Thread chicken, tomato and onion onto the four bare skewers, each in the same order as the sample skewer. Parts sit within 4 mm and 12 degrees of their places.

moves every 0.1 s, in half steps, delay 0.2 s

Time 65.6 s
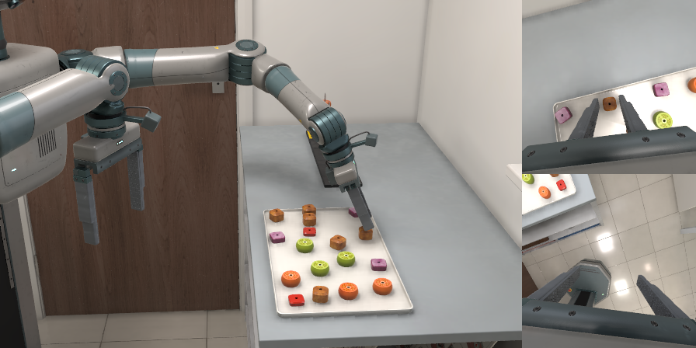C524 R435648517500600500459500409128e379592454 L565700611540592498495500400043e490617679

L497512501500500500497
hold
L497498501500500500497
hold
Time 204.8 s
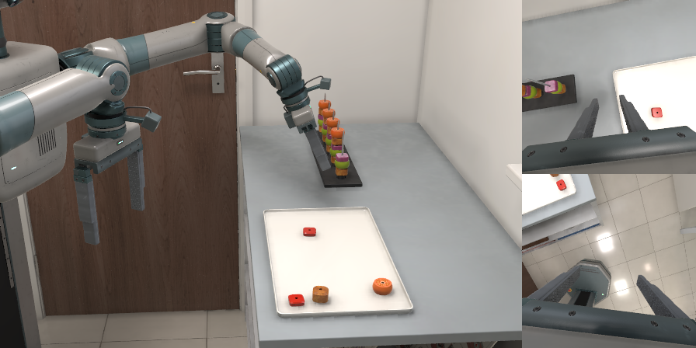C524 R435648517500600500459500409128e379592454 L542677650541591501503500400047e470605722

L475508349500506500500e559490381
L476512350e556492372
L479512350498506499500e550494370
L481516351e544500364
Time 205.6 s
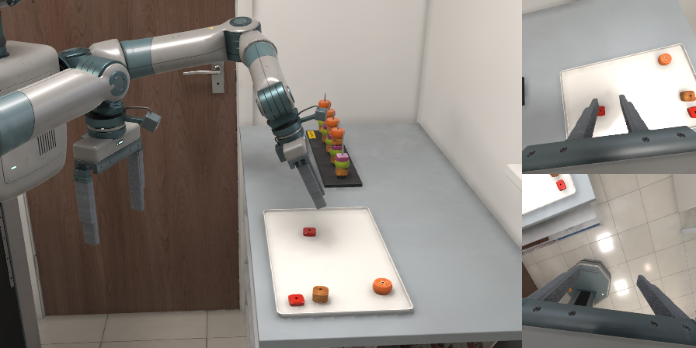C524 R435648517500600500459500409128e379592454 L535681600541591499498500400047e489603679

L487524353498504499500e511520356
L489530354498504499500e503522354
L493532354498504499500
L492540356498504499500
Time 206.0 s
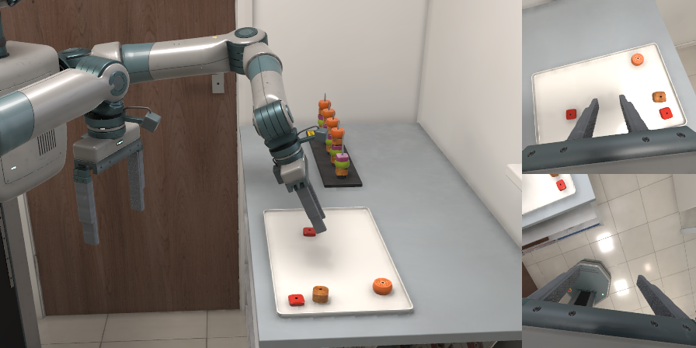C524 R435648517500600500459500409128e379592454 L533685577540592499496501400047e491605657

L495546362498504499500
L493546383
L493542412
L495528446
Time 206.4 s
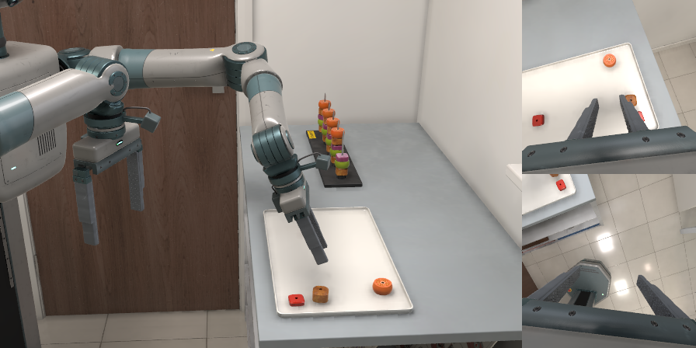C524 R435648517500600500459500409128e379592454 L533691555540592498494501400047e489611636

L498516474498502499500
hold
L498500499
hold
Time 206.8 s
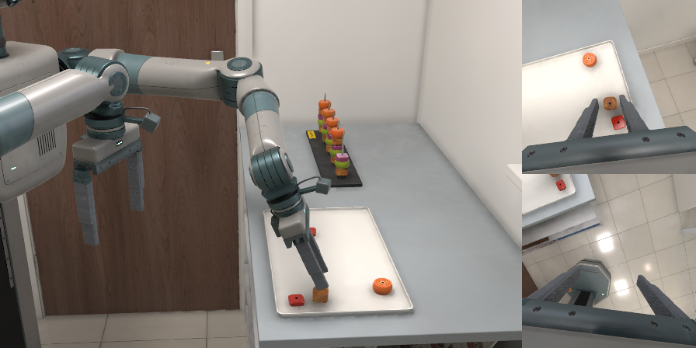C524 R435648517500600500459500409128e379592454 L532696546540591498493500400047e488614629

hold
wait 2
L500498507
hold
hold
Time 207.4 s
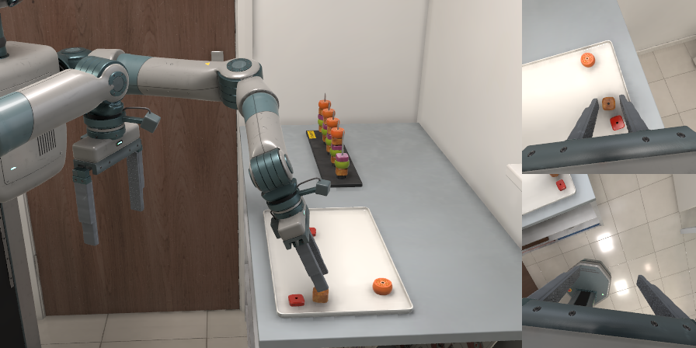C524 R435648517500600500459500409128e379592454 L532696545540591497492500400047e488614629

hold
hold
L499524502500506500500
L499548502500512500497
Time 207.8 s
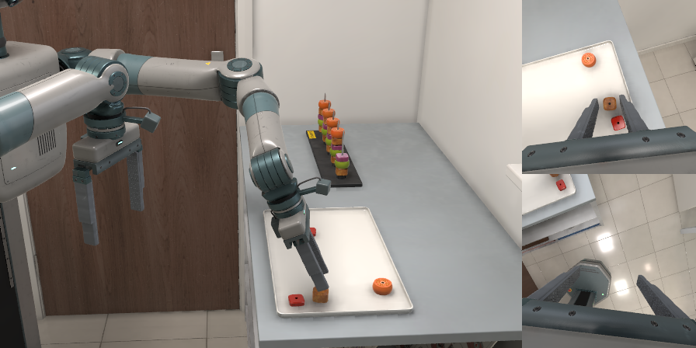C524 R435648517500600500459500409128e379592454 L532696546540591497492500400047e488614629

L501558503500512500500
L501548503
L501530503498504499497
hold
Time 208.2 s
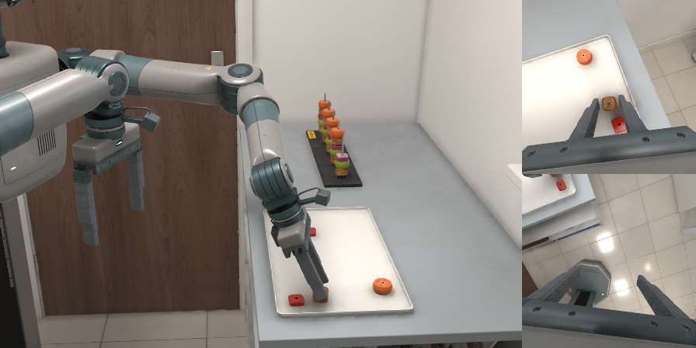C524 R435648517500600500459500409128e379592454 L533703545540591495487500401044e488619630

L498504503500500500497
L499498502500500500500
L499498502500500500497
hold
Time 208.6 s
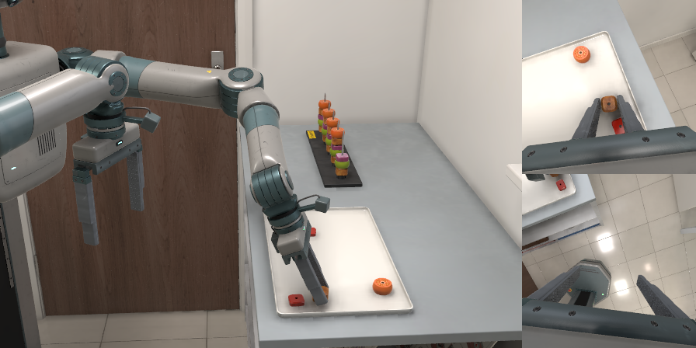C524 R435648517500600500459500409128e379592454 L533706546540591495487500401038e488620630

L499498502500500500497
hold
L498498503500500500497
hold
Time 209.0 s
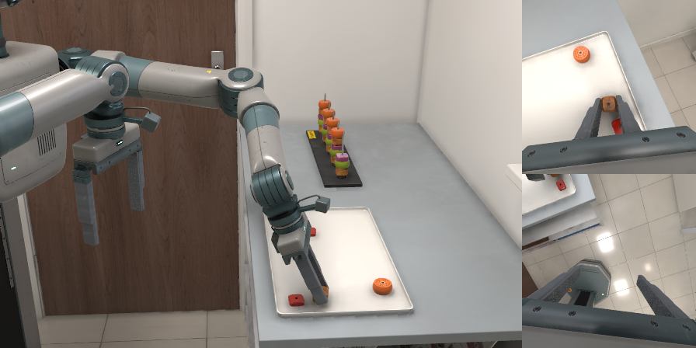C524 R435648517500600500459500409128e379592454 L533706546540591495487500401032e488620630

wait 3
L499472502
L500448507
L505422537
L510414572500498500500e515444568
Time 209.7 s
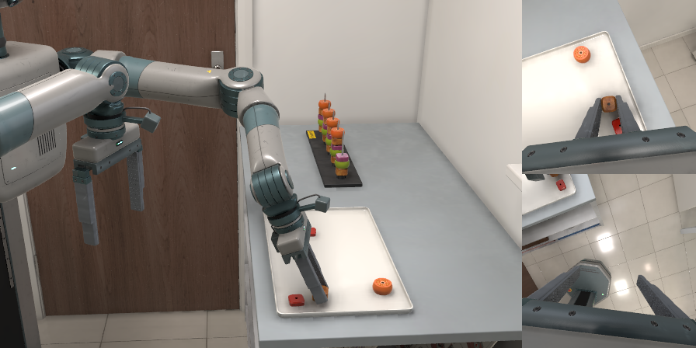C524 R435648517500600500459500409128e379592454 L533703546540591495487500401032e488619630

L518420608500496500500e518442600
L522432627
L526448639500496500500
L525456644500494500500
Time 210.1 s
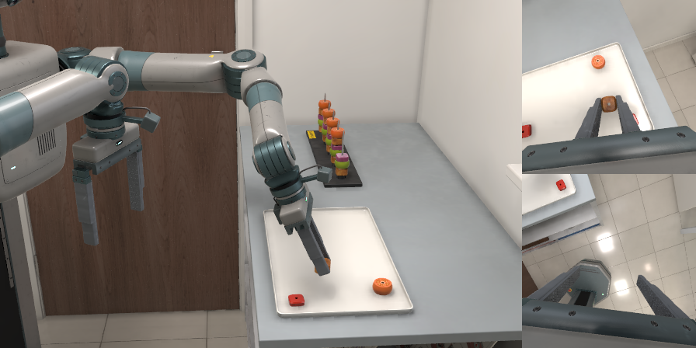C524 R435648517500600500459500409128e379592454 L535691559541591495488500401032e491610644

L526462646
L526464646500494500500
L525466648502494501500e488480624
L525466648502494501500e483484620
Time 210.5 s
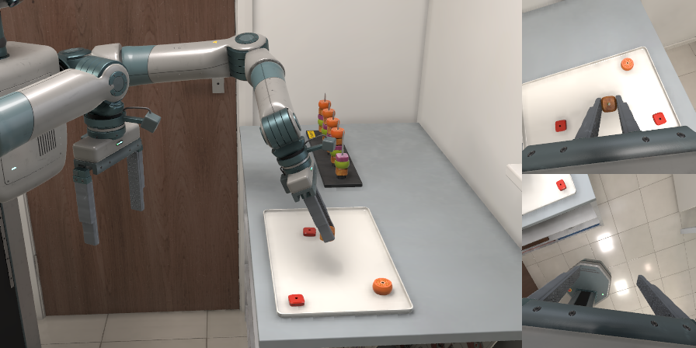C524 R435648517500600500459500409128e379592454 L539684581541591496490500400032e491606665

L525466648502494501500e477482619
L523468647501494503500e472492618
L524468645500494500500e467492615
L524470645500492500500e463496610
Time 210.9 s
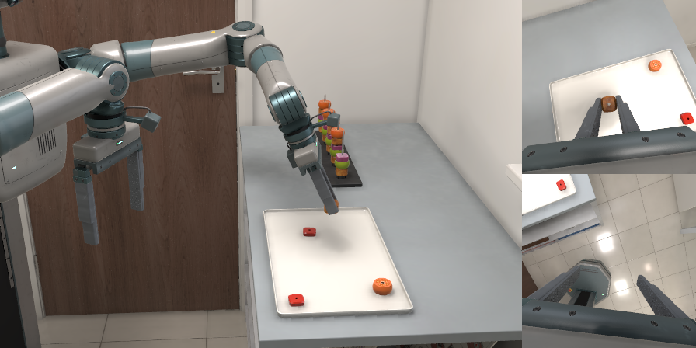C524 R435648517500600500459500409128e379592454 L543680601541591497493500400032e489603680

L524470645e461496603
L526468646500494500500
L526468646502494501500
L525470648502494501500
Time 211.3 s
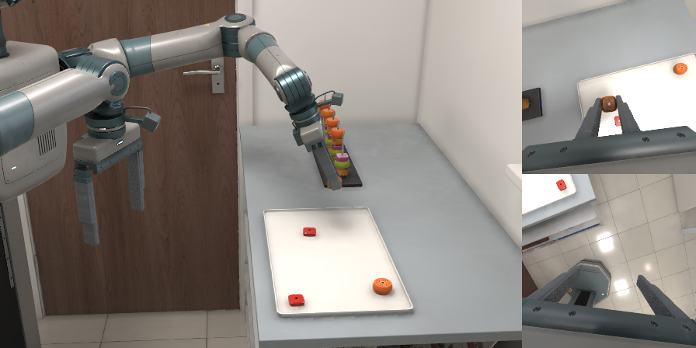C524 R435648517500600500459500409128e379592454 L547675626541591498497500400032e481602703

L524470645502494501500
L526470646500492500500e449504581
L526470646
L524470645500494500500
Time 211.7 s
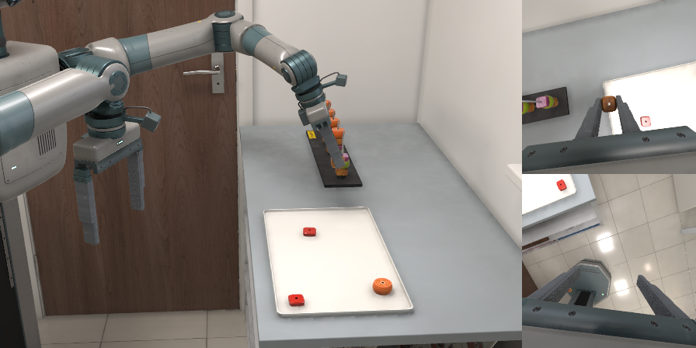C524 R435648517500600500459500409128e379592454 L551671649541591500500500400032e473603717

L523474647500494500500
L523474647501494498500
L525478648501494498500
L524480642e463506542
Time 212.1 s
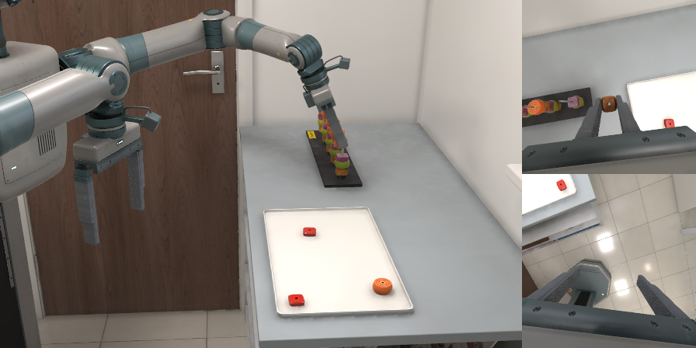C524 R435648517500600500459500409128e379592454 L556667672540591501503499400032e465605729

L521488624
L516492599
L509496563500498500500
hold
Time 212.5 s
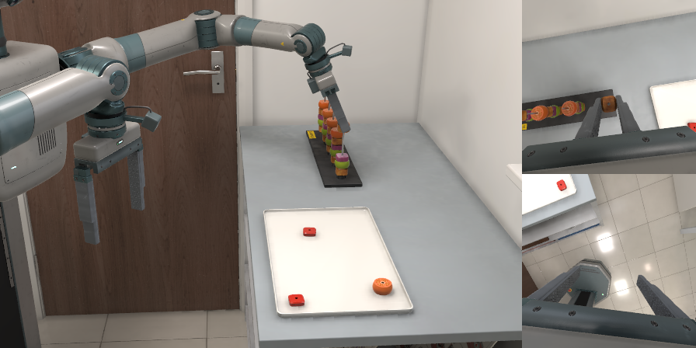C524 R435648518500600500459500409128e379592454 L559665692541591501505500400032e459606735

hold
L498498503503498499500
hold
hold
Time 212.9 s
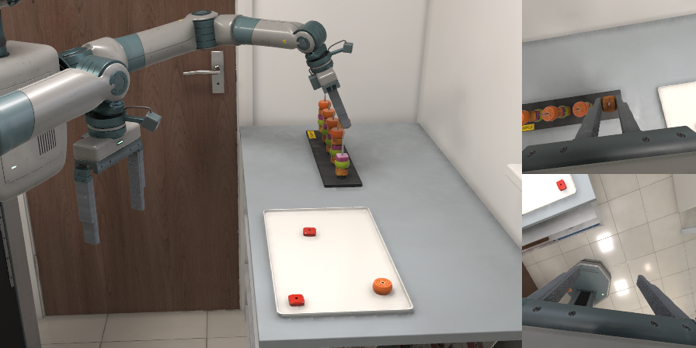C524 R435648517500600500459500409128e379592454 L560665696540591502505500400032e458607736

hold
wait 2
L496494495
hold
hold
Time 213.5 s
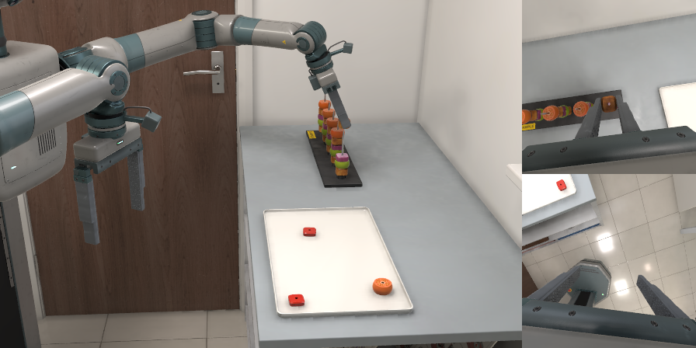C524 R435648517500600500459500409128e379592454 L560665696541591503506500400032e458607736

hold
hold
L497504498
L496512499
L496524499
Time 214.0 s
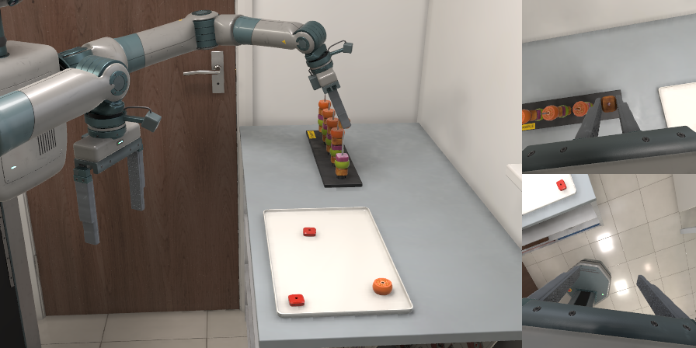C524 R435648517500600500459500409128e379592454 L560665696541591503506500400032e458607736

L496534499
L497550498498500499500
L497564498
L497572501
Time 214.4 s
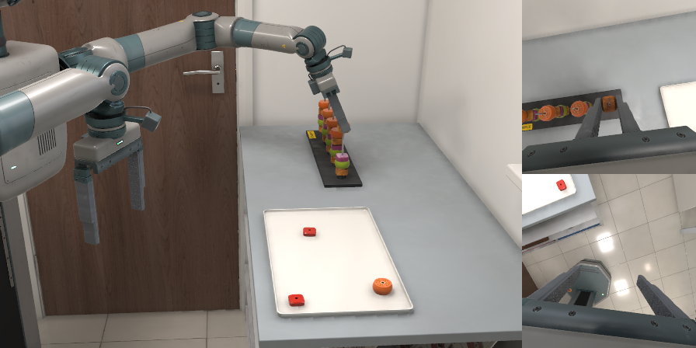C524 R435648517500600500459500409128e379592454 L560670696541591503506500400032e458608736

L497574501
L497564501
L497552498500500500514
L497530498
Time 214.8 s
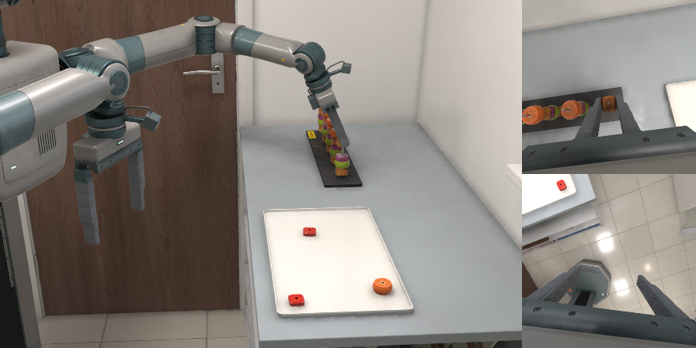C524 R435648517500600500459500409128e379592454 L560682696541591502506500400032e458611736

L497514498
hold
hold
hold
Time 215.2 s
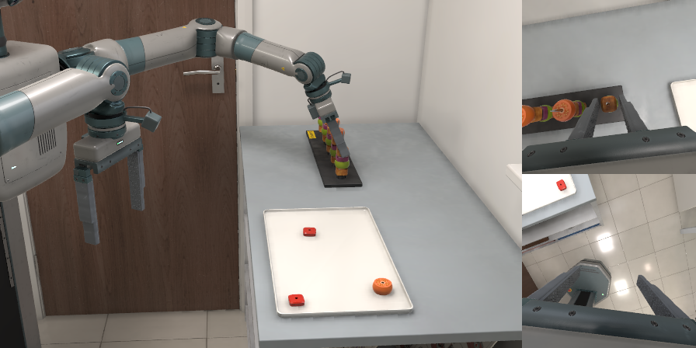C524 R435648517500600500459500409128e379592454 L560686696540591502506500400046e458612736

hold
L485474497
L472450491
L457430464
L448428430500502500500e498476499
